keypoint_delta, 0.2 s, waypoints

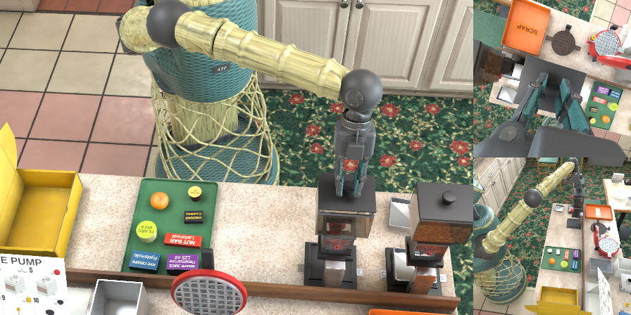R 213 1130 760, -4 94 -35, -100 -1 9, 26. Camera 1555, -2 80 60, 100 3 0

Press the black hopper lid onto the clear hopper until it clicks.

R500508502474498499525499495
